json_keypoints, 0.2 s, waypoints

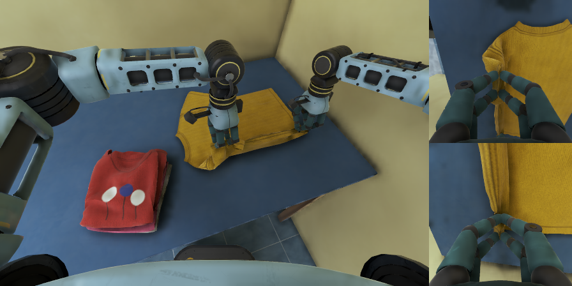R 522 -305 45, -14 -4 -99, 94 31 -14, 0, tips 18 -3 131, 19 6 131, -19 6 132, -19 -8 132. L 421 -23 111, -8 -2 -100, 93 35 -9, 0, tips 19 6 131, 19 -10 131, -19 -12 131, -19 3 131. Base. Head 0 56. Camera 125 -2 536, 56 0 -83, 0 -100 0
{"right": {"points": [538.3, -300.1, 164.2, 512.7, -307.8, 46.8, 531.5, -301.6, 43.9], "thumb": [18.5, -3.0, 130.6], "index": [18.6, 6.0, 131.4], "middle": [-18.6, 6.3, 131.6], "ring": [-18.6, -8.5, 132.2]}, "left": {"points": [431.2, -20.0, 230.3, 430.4, -19.1, 109.9, 411.7, -26.1, 111.6], "thumb": [18.9, 5.7, 130.6], "index": [18.6, -10.1, 131.2], "middle": [-18.6, -11.9, 130.7], "ring": [-18.6, 3.3, 131.2]}, "base": [0.0, 0.0, 0.000], "head": [0.000, 0.978]}

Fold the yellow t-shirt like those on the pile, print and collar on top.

{"right": {"points": [549.4, -296.2, 162.5, 519.5, -305.9, 46.3, 538.2, -299.7, 42.7], "thumb": [18.5, 24.6, 111.0], "index": [18.6, -33.6, 98.3], "middle": [-18.6, -33.3, 98.7], "ring": [-18.6, 33.9, 97.5]}, "left": {"points": [450.6, -13.4, 224.5, 447.5, -14.3, 104.1, 428.2, -19.1, 106.3], "thumb": [18.6, -21.0, 112.1], "index": [18.6, 31.0, 99.5], "middle": [-18.6, 28.9, 100.8], "ring": [-18.6, -33.9, 98.4]}, "base": [-0.3, 0.3, 0.000]}
